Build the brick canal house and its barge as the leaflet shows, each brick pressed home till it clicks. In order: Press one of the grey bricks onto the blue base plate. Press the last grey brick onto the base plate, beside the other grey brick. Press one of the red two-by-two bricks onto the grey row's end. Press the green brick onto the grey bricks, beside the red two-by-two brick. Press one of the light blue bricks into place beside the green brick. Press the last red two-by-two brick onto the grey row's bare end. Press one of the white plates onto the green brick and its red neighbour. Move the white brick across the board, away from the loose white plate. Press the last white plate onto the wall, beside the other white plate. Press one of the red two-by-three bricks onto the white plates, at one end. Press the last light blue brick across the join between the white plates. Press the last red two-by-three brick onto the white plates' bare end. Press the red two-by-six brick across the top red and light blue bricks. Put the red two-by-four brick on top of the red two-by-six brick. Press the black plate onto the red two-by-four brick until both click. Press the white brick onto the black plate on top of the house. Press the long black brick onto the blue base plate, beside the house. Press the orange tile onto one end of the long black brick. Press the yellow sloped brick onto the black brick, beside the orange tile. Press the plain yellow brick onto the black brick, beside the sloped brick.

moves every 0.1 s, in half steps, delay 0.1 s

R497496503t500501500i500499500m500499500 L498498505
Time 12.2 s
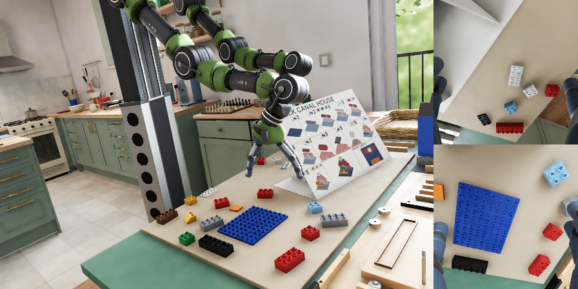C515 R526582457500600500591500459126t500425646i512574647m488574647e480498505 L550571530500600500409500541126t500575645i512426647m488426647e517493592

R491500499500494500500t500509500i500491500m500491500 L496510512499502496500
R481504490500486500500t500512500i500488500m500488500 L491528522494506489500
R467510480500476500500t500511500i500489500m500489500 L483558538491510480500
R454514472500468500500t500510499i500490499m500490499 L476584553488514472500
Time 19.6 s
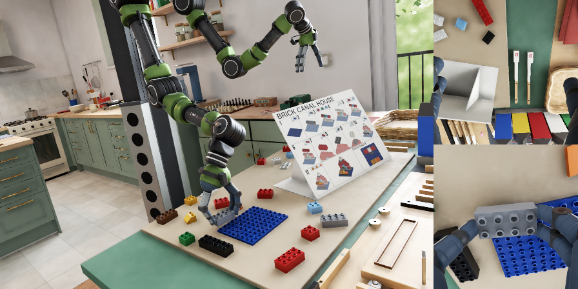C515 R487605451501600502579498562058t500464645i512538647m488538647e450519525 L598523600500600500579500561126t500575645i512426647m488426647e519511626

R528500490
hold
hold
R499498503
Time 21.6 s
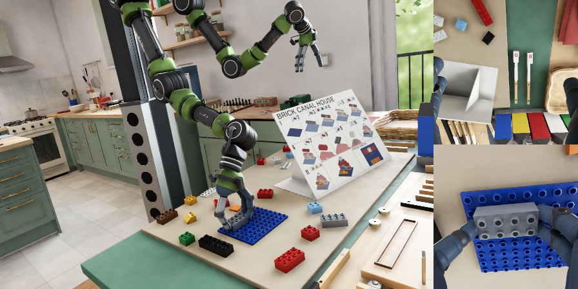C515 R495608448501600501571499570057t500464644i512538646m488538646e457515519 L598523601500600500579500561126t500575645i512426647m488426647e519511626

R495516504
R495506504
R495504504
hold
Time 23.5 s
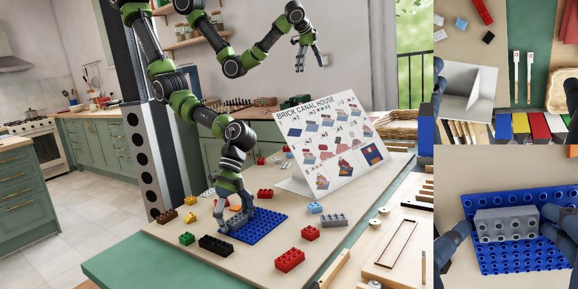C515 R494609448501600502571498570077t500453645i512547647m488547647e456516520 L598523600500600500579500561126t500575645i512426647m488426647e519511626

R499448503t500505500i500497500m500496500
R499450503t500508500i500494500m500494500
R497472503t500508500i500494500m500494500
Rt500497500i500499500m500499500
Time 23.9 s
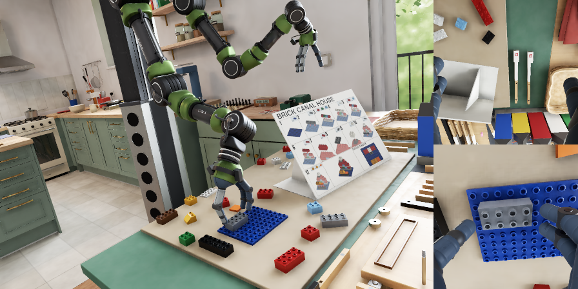C515 R495602448501600502571498570068t500459646i512544647m488544647e454517522 L598523600500600500579500561126t500575645i512426647m488426647e519511626

Rm500501500
Rm500502500
Rt500505500i500496500m500496500
Rt500505500
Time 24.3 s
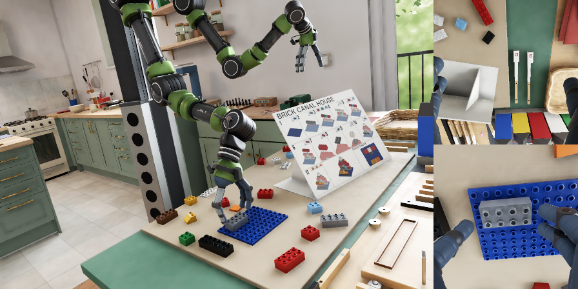C515 R495602448501600502571498570071t500455646i512543647m488543647e454517523 L598523600500600500579500561126t500575645i512426647m488426647e519511626

R501498502i500495500m500495500
Rt500505500i500495500m500495500
Rt500505500i500495500m500495500
Rt500505500i500495500m500495500
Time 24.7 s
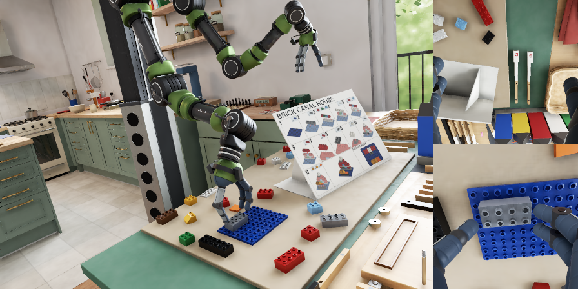C515 R495602448501600502571498570059t500462646i512538647m488538647e454517522 L598523600500600500579500561126t500575645i512426647m488426647e519511626

Rt500505500i500495500m500495500
Rt500505500i500495500m500495500
Rt500505500i500494500m500494500
Rt500506500i500494500m500494500
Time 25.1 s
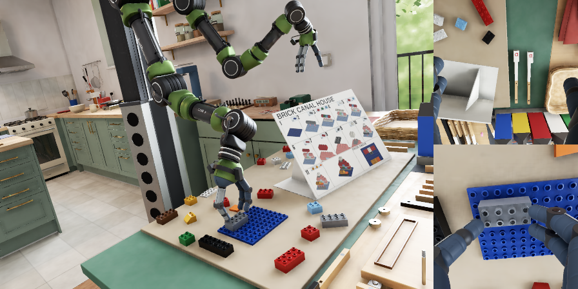C515 R495602448501600502571498570048t500468646i512532647m488532647e454517522 L598523600500600500579500561126t500575645i512426647m488426647e519511626

Rt500506500i500494500m500494500
Rt500506500i500494500m500494500
Rt500506500i500494500m500494500
Rt500506500i500494500m500494500
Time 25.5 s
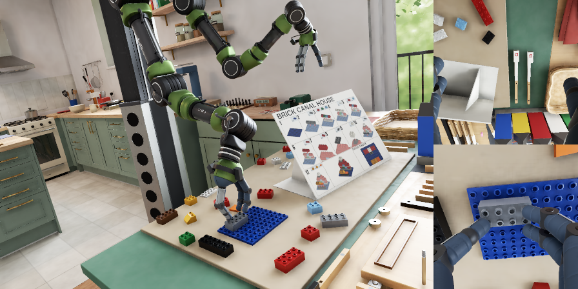C515 R495602448501600502571498570034t500475646i512525647m488525647e454517522 L598523600500600500579500561126t500575645i512426647m488426647e519511626

Rt500506500i500494500m500494500
Rt500506500i500494500m500494500
Rt500506500i500494500m500494500
Rt500506500i500494500m500494500
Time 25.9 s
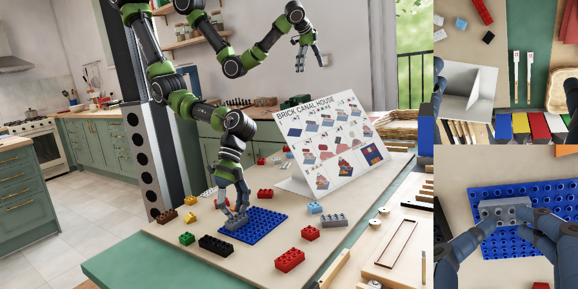C515 R495602448501600502571498570020t500482646i512518647m488518647e454517522 L598523600500600500579500561126t500575645i512426647m488426647e519511626

Rt500506500i500494500m500494500
Rt500506500i500494500m500494500
Rt500506500i500494500m500494500
Rt500506500i500494500m500494500
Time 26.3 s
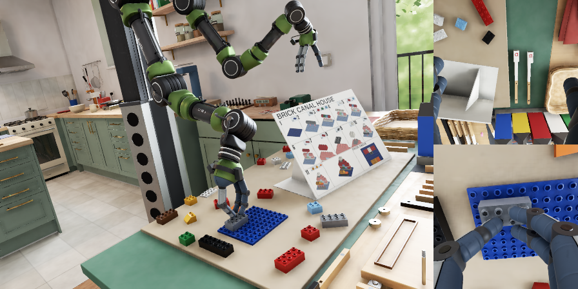C515 R495602448501600502571498570006t500489646i512512647m488512647e454517522 L598523600500600500579500561126t500575645i512426647m488426647e519511626

Rt500505499i500493499m500494499
Rt500504498i500496498
Rt500511495i500491496m500491496
R499500503t500518490i500486493m500485493
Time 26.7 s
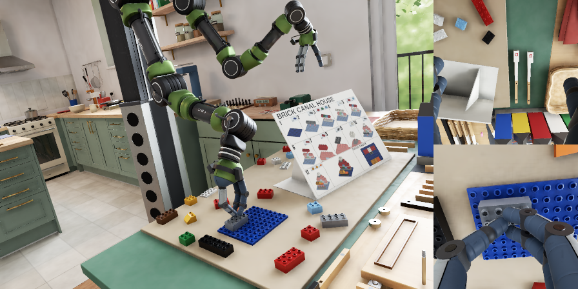C515 R495602448501600502571498570000t500495645i512505646m488506646e454517522 L598523600500600500579500561126t500575645i512426647m488426647e519511626

R499504503t500519489i500485492m500485492
R499510503t500511494i500490496m500491496
R499516503t500504498i500496498m500496498
R499522503t500498502i500501501m500502501
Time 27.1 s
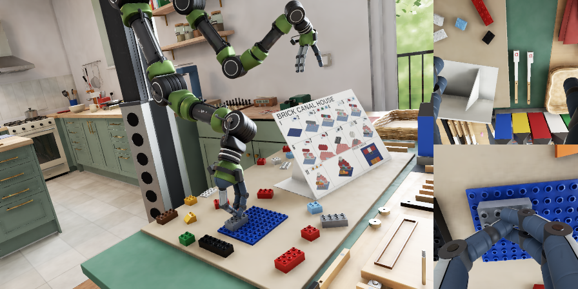C515 R495603448501600502571498570000t500499643i512503645m488503645e454517522 L598523600500600500579500561126t500575645i512426647m488426647e519511626

R499526503t500498501
R497534503t500503499i500499500m500498499
R497544503t500511494i500492497m500491496
R497544503t500520488i500486493m500485492
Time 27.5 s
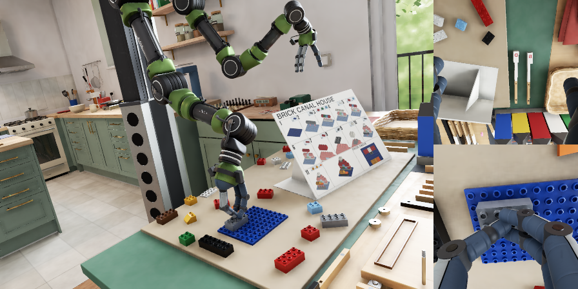C515 R495604448501600501571499570000t500498643i512501643m488502644e456516521 L598523601500600500579500561126t500575645i512426647m488426647e519510626

R497536503
R495522504t500516491i500489495m500488495
R495504504t500512494i500493498m500492497
R495488504t500508497i500496500m500495499
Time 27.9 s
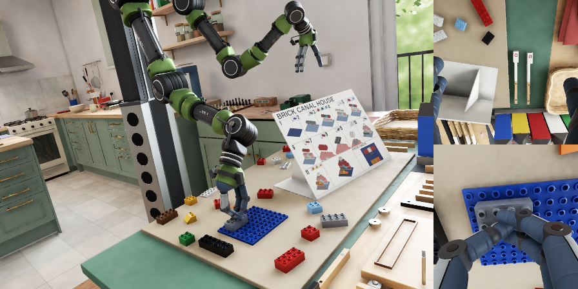C515 R495605448501600501571499570000t500500641i512499642m488499643e456516520 L598524601500600500579500561126t500575645i512426647m488426647e519510626

R495476504t500505499i500498501m500498500
R495476504t500502500i500500501m500499500
Rt500504499i500497499
Rt500505497m500496498
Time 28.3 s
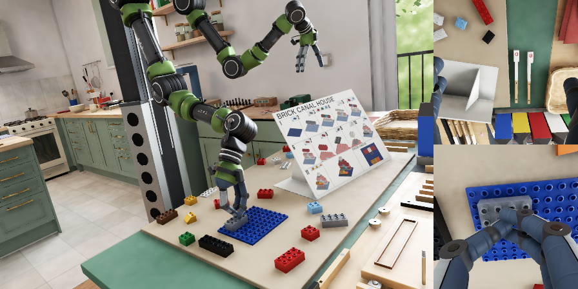C515 R495602448501600502571498570000t500499643i512502645m488502645e454517522 L598523599500600500579500561126t500575645i512426647m488426647e519511626

Rt500506497i500496498
Ri500495498m500495498
Rt500508496i500494497m500494497
Ri500493497m500493497
